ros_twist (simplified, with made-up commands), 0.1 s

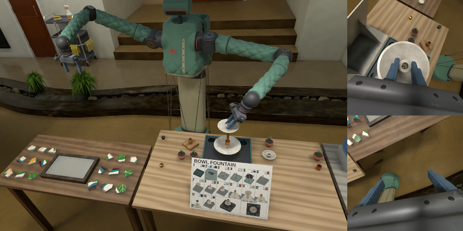R 700 -576 543, 0 0 -100, 0 -100 0, 110. L 727 529 322, 24 -52 -82, -91 -42 0, 29. Base. Camera 1815 703 1263, -71 -34 -62, -37 92 -9

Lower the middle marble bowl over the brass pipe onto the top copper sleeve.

right_twist: {linear: {x: 0.000, y: 0.000, z: 0.000}, angular: {x: 0.00, y: 0.00, z: 0.00}}
right_gripper: {position: 0.110}
left_twist: {linear: {x: -0.005, y: 0.010, z: -0.042}, angular: {x: 0.00, y: 0.00, z: 0.00}}
left_gripper: {position: 0.019}
cmd_vel: {linear: {x: 0.000, y: 0.000}, angular: {z: 0.00}}
